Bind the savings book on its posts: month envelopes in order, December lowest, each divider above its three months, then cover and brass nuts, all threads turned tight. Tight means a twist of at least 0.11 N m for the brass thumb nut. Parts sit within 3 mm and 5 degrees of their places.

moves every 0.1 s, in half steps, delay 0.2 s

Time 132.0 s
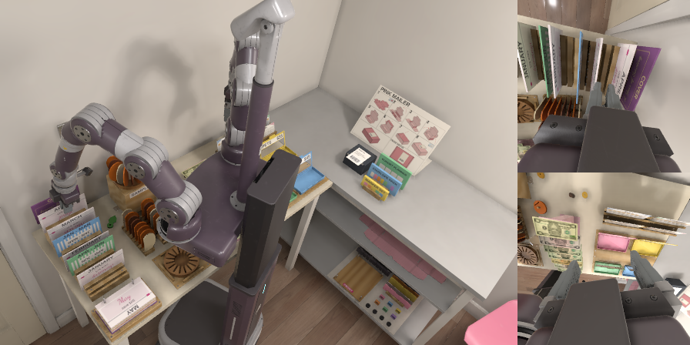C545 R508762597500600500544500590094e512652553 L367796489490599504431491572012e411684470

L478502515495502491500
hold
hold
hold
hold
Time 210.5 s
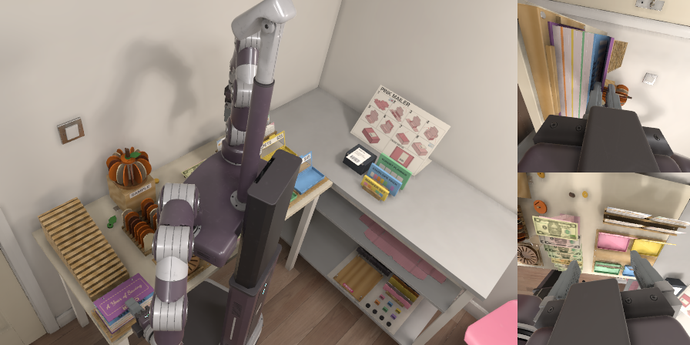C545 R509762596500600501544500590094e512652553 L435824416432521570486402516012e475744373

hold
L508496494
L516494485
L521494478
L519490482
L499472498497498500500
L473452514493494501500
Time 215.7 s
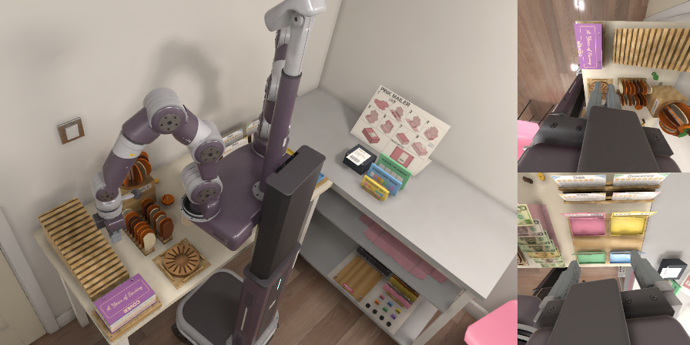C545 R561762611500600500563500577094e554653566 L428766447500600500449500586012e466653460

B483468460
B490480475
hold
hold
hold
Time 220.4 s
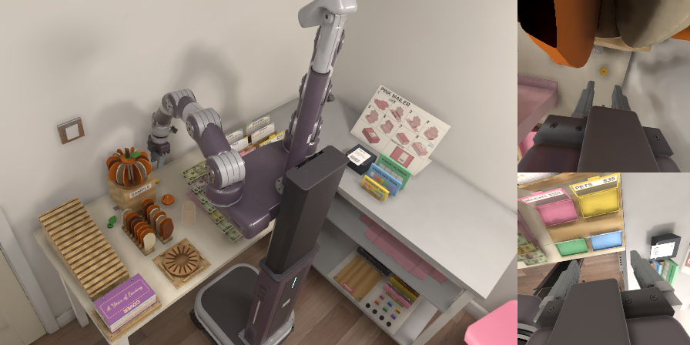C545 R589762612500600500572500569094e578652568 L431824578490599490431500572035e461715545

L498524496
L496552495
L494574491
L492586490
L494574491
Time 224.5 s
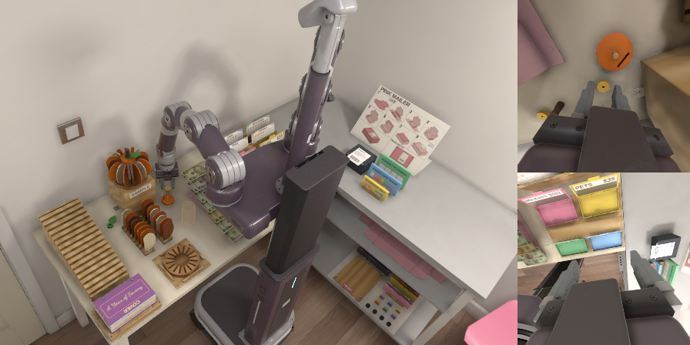C545 R589762612500600500572500569094e578652569 L444847565501600500403501477035e459726542

hold
L501504498
L499508497
L499508497
L500510496
L502510497
L501510498
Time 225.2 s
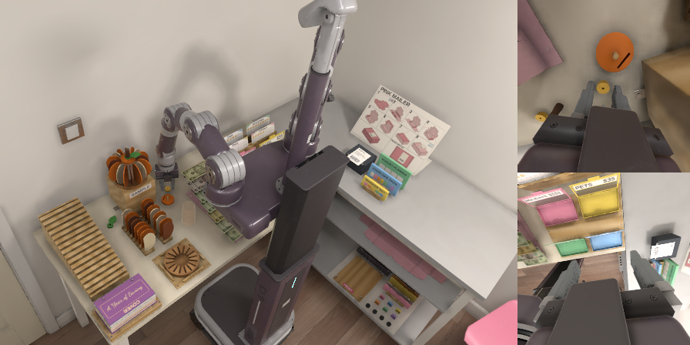C545 R589762612500600500572500569094e578652569 L444849565501600500403501477035e459728542

L500510500
L499510497
L499508497
L501508498
L501510498
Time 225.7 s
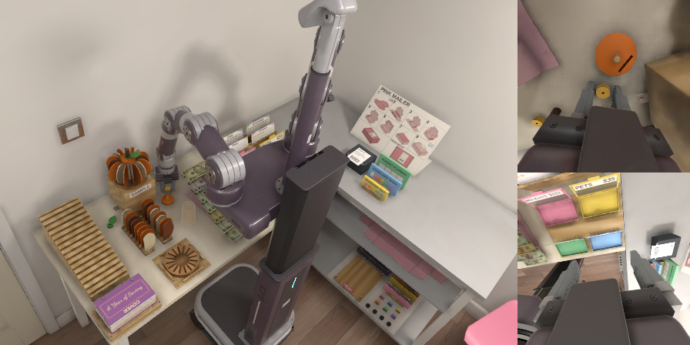C545 R589762612500600500572500569094e578652569 L444852565501600500403501477035e459731542

L501498498
hold
hold
hold
hold
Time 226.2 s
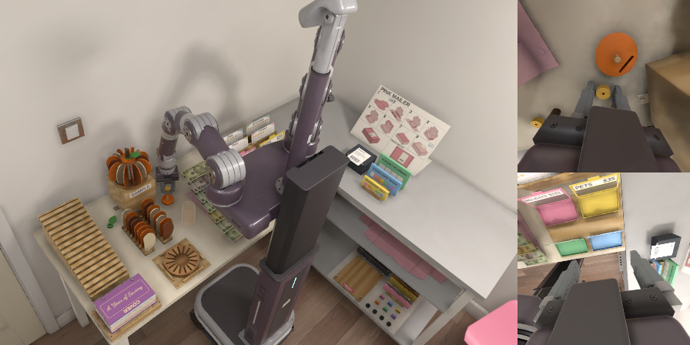C545 R589762612500600500572500569094e578653569 L444852565501600500403500477035e460731542

hold
L502496497
L502496497502500501465
L500496496
hold
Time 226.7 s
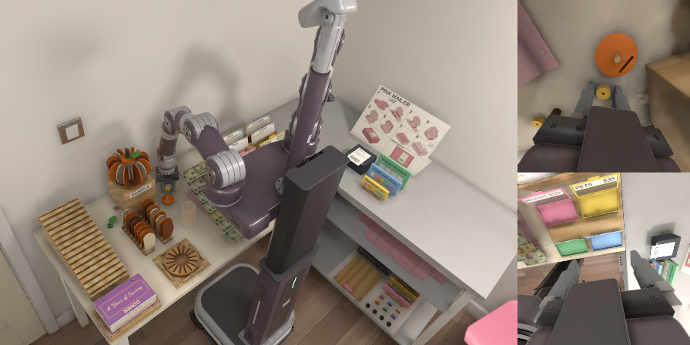C545 R589762612500600500572500569094e578652569 L444852565500600500403500477023e460731542

hold
L501498498
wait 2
L501468498
L499434497
L499404497
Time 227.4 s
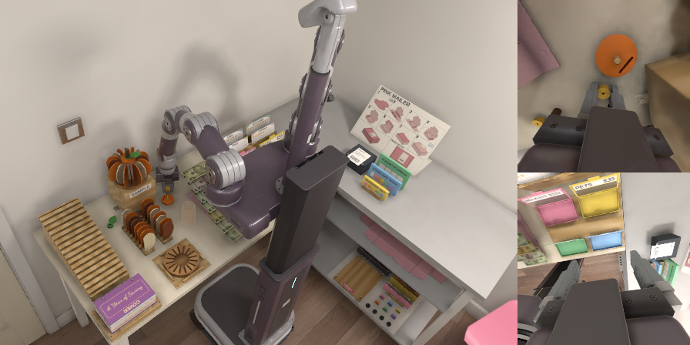C545 R589762612500600500572500569094e578653569 L444849565500600501403500477023e460728542

L501386498498500499500
L501378498
L499378497
L499378494498496499500
L498378492498492499500
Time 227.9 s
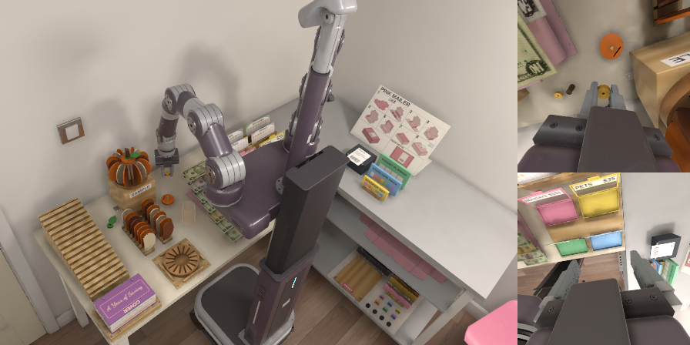C545 R589762612500600500572500569094e578653569 L444819565500600501403500477023e462700538

L493380481498486499500
L485384467498478499500
L471394456498472499500
L453402450498468499500
L439416439498466499500
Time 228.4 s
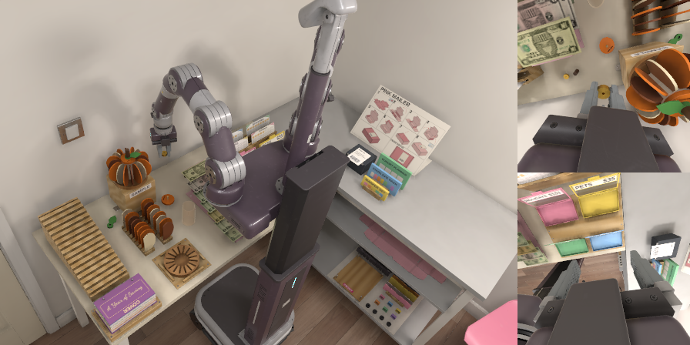C545 R589762612500600500572500569094e578653569 L440788559500600501408500461023e467676525

L431428429498466499500
L430440419498466499500
L431450411497468501500
L435460404499470502500
L439468397499472502500
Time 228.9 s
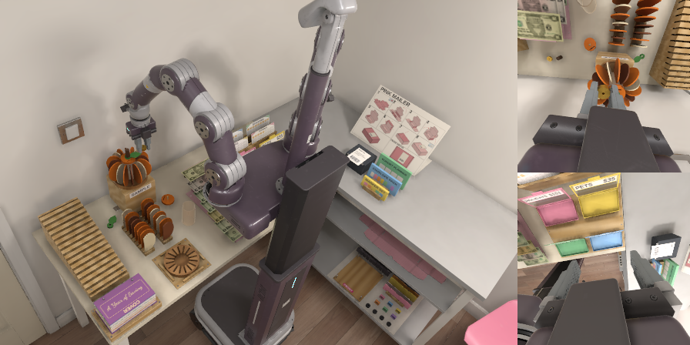C545 R589762612500600500572500569094e578653569 L422770540501600501424501435023e463666509

L445474391497472501500
L451478388497474501500
L461482384497474501500
L467486381499474502500
L474488381499474502500
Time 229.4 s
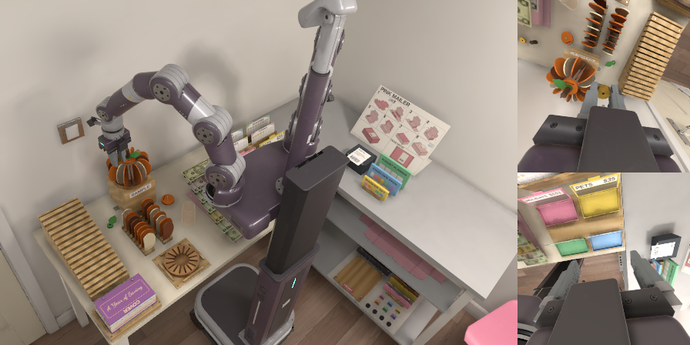C545 R589762612500600500572500569094e578653569 L408763511500600501443501418023e459663494

L483490379497474501500
L491494377497474501500
L496496376497474501500
L504500378497474501500
L513502379498472499500
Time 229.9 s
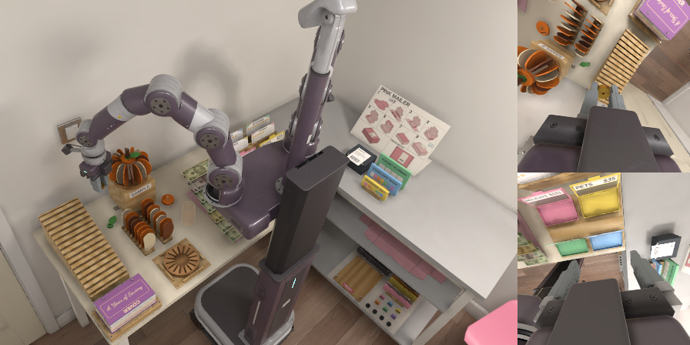C545 R589762611500600500572500569094e578653569 L403762478500600501465501406023e458662479

L522508380498470499500
L530514382497468501500
L537522386497464501500
L539532390497462501500
L530546394497460501500
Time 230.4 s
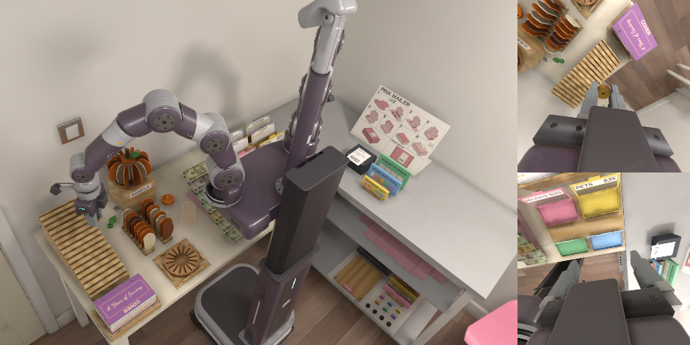C545 R589762611500600500572500569094e578653569 L409765446500600501494501400023e459664464

L516558402498460499500
L502576417498462499500
L491594434497466501500
L493608461497476501500
L498616485499488502500
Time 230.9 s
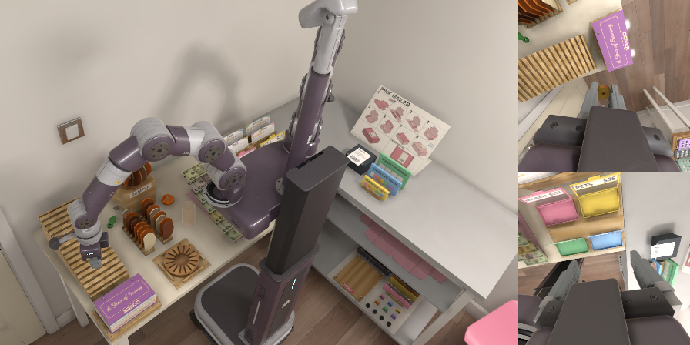C545 R589762611500600500572500569094e578653569 L413781423501600501526500403023e455673451

L501618498
L502612501
L503590502
L502562501
L502532501
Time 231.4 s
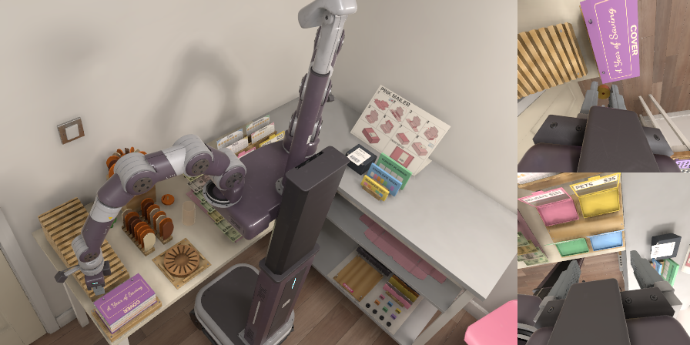C545 R589762611500600500572500569094e578653569 L412814420501600501534500406023e444699441

hold
hold
hold
hold
hold
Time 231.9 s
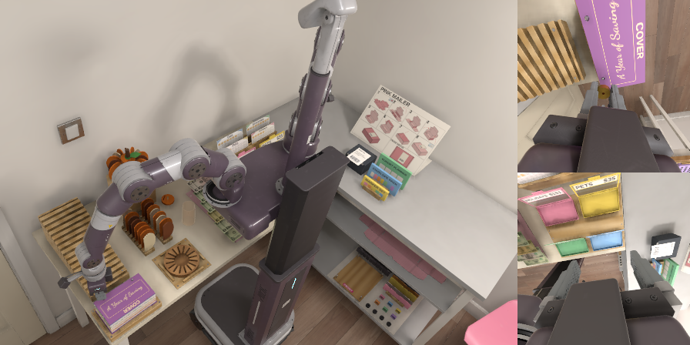C545 R589762611500600500572500569094e578653569 L412818420500600500534500406023e443702440

L501498503
hold
L501498503
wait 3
L502500501
L502504501
L503508502
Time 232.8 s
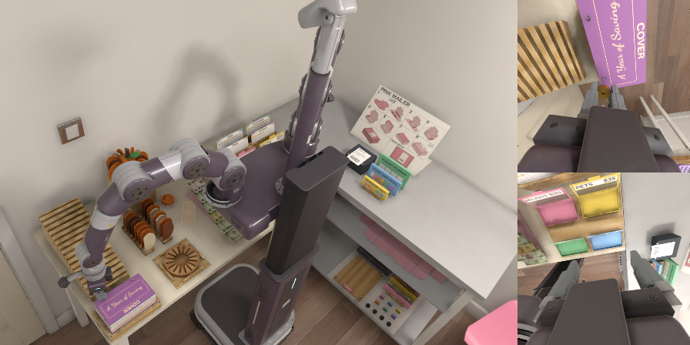C545 R589762611500600500572500569094e578653569 L412818420500600500534500406023e443703440

L504510500
L504510500
L503508502
L503508502
L502508501
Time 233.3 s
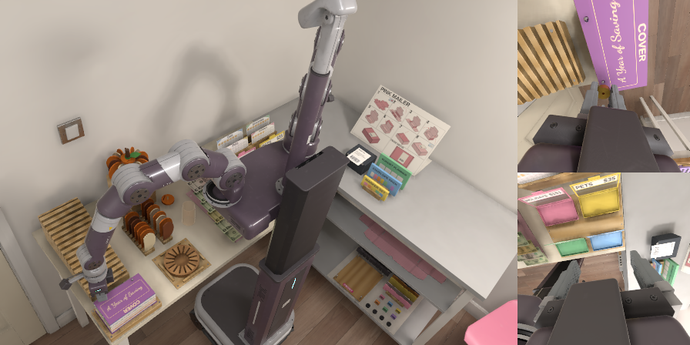C545 R589762611500600500572500569094e578653569 L413821420500600500534500406023e443705440

L502510501
L502510501
L502510501
L502508501
L502508501
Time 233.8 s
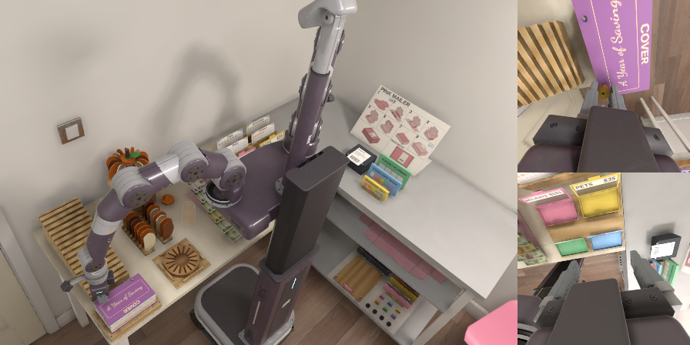C545 R589762611500600500572500569094e578653569 L413825420500600500534500406023e442708440

L502508501
L502508501
L502498501
L501496498
hold
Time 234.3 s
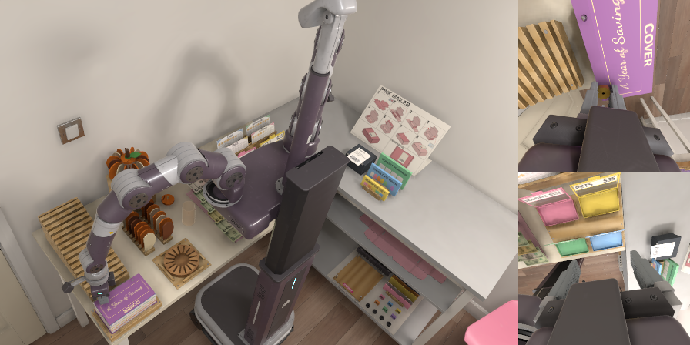C545 R589762611500600500572500569094e578652569 L413827421500600500534500406023e442709439

hold
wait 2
L500496500499502502500
L498498499499536502500
L498500499500580500500
L499502497500602500500
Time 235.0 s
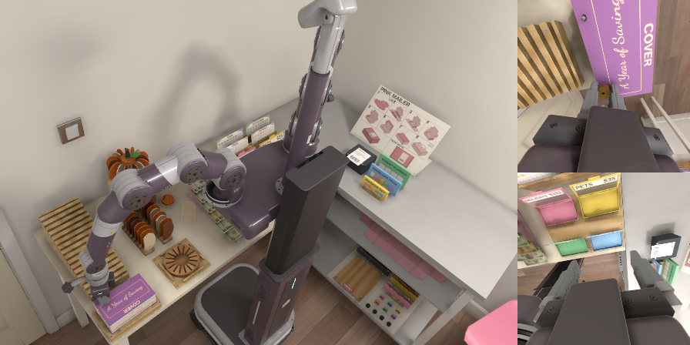C545 R589762611500600500572500569094e578653569 L413827420500600500529500404023e442709440

L499502497500608500500
L499502497500610500500
L501502498500610500500
L501500498500610500500
L503500499500610500500
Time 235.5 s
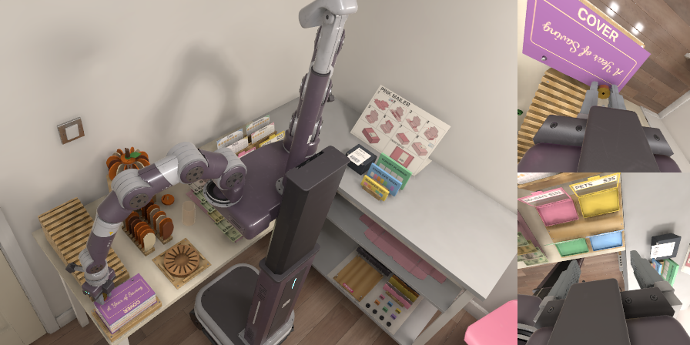C545 R589762611500600500572500569094e578653569 L413827420500600500438500422023e442709439

L503502499500608500500
L504502500500608500500
L503500502500610500500
L503502502500610500500
L503502502500608500500
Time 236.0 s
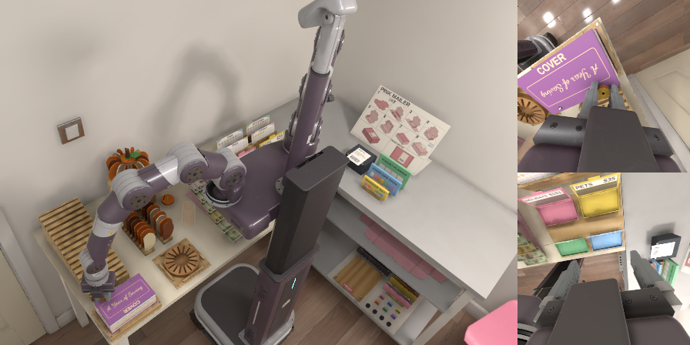C545 R589762611500600500572500569094e578653569 L413827420500600500401500513023e442709439

L502502504500608500500
L502502504498610499500
L502502501499610497500
L502502501501608498500
L501502498500608500500
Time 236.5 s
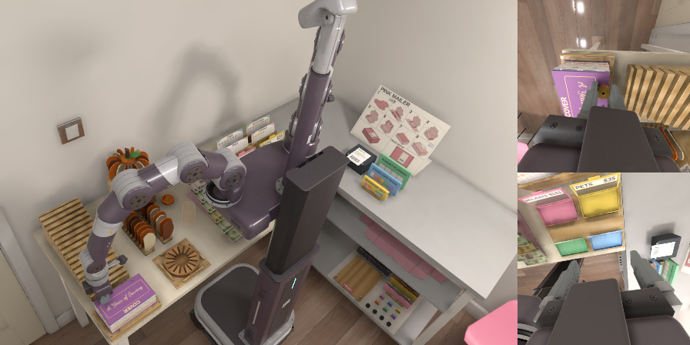C545 R589762611500600500572500569094e578653569 L412827420499600500461500592023e442709440

L503502499500608500500
L504500498500608500500
L504500498500608500500
L504500498498608499500
L503502499498608499500
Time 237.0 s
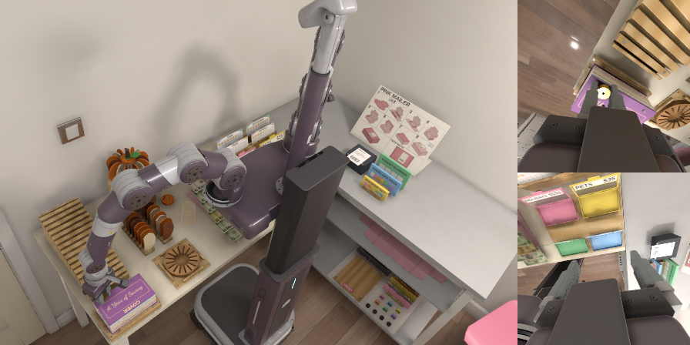C545 R589762611500600500572500569094e578653569 L412827421500600500559500581023e442709439

L503500499500610500500
L503500499500610500500
L503502499500608500500
L503500499500608500500
L503500499500606500500
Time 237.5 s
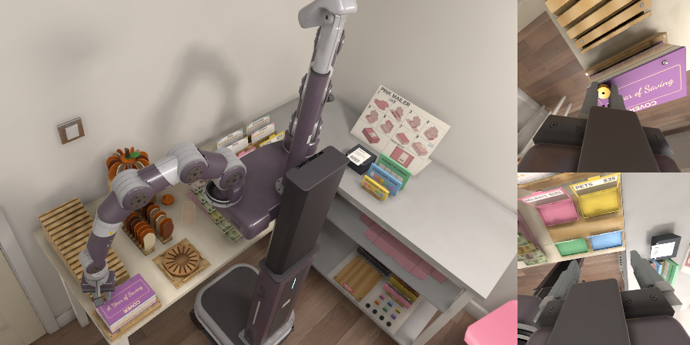C545 R589762611500600500572500569094e578653569 L413827420500600500599500490022e442709440

L503502499500572500500
L503500499500528500500
hold
hold
hold
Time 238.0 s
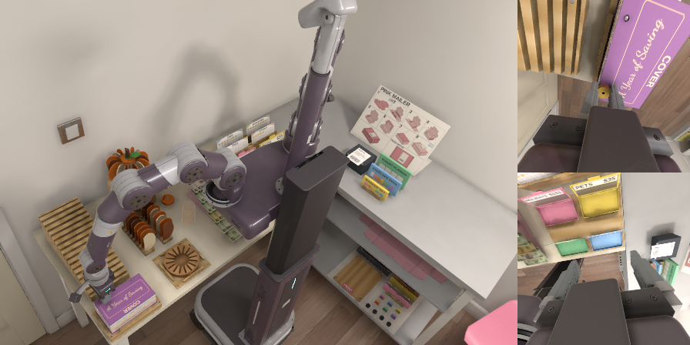C545 R589762611500600500572500569094e578653569 L413827420500600500574500433022e442709440

L503498499
L503494499
L502498501500500500500
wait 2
L503498499
hold
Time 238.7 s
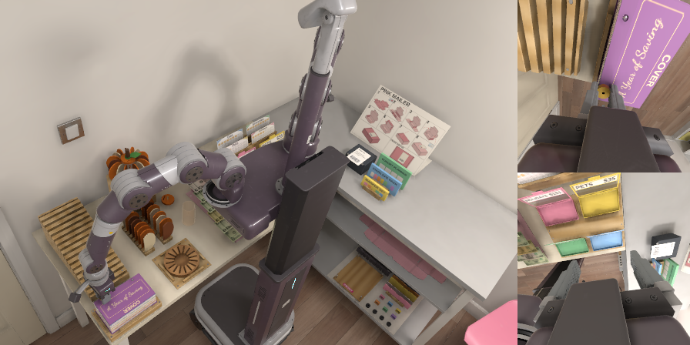C545 R589762611500600500572500569094e578653569 L413827420500600500574500433022e442709440

hold
L503498499500498500511
L503498499500496500500
L501500498500488500500
L500500500500452500500
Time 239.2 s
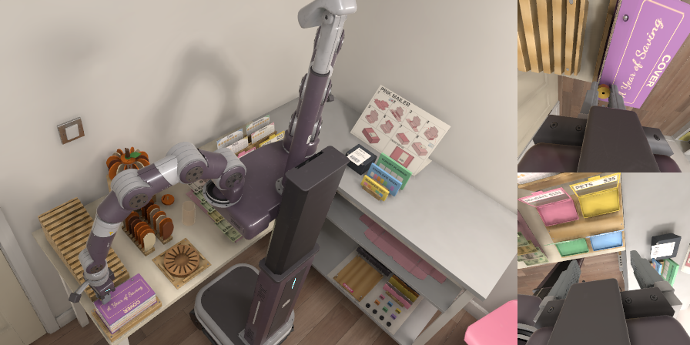C545 R589762611500600500572500569094e578653569 L413827420500600500575500433033e442709439

L502498501500414500500
L502498501498396499500
L501498503498392499500
L501498503499392502500
L502498501499394502500
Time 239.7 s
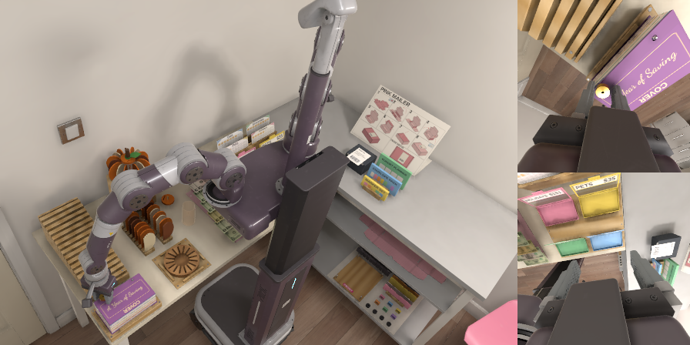C545 R589762611500600500572500569094e578653569 L413827420501600500600499494033e442710440

L502498501500394500500
L502498501500394500500
L502498501500392500500
L502498501500392500500
L502498501500394500500
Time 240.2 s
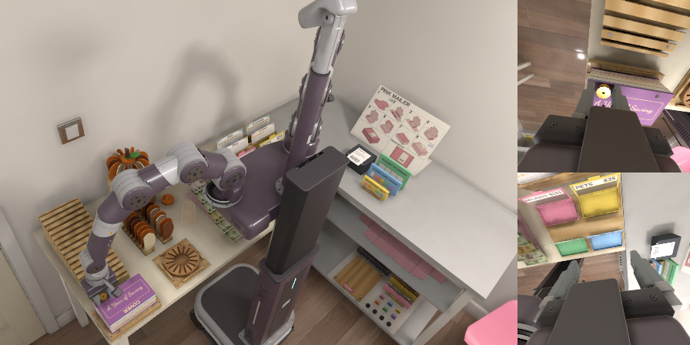C545 R589762611500600500572500569094e578653569 L413827420500600500557500582033e442709440

L502498501500394500500
L502498501500392500500
L502500501500392500500
L500500500500394500500
L500498500499394502500
